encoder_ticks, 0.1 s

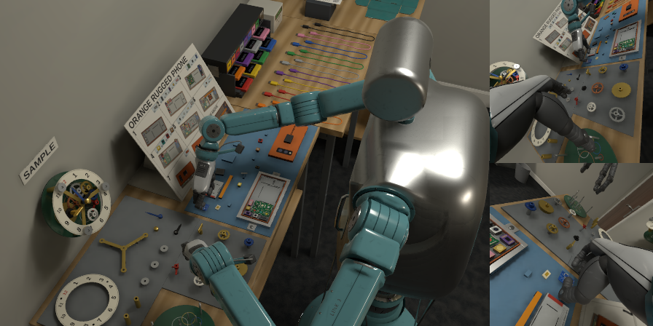R joints 61 3 -52 51 73 -69 -59, 543 16 33, 0 0 -100, 2 100 0, 15, tips 17 26 106, 17 68 107, 6 44 74. L joints 22 73 -20 123 76 -59 -3, 422 302 149, 0 0 -100, -77 64 0, 96, tips 15 12 123, 21 -106 124, 4 -106 125. Torso joints 317. Base. Camera 88 891 1253, 24 -64 -73, -94 -34 -1
2744,2083,1454,2625,2875,1262,1373,15,17,26,106,17,68,107,6,44,74,2300,2878,1823,3445,2913,1375,2013,96,15,12,123,21,-106,124,4,-106,125,317,0,0,2048

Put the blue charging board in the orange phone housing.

2765,2057,1460,2560,2880,1270,1340,16,17,26,106,17,69,107,6,44,74,2300,2878,1824,3445,2914,1376,2013,96,15,12,123,21,-106,124,4,-106,125,317,0,0,2048
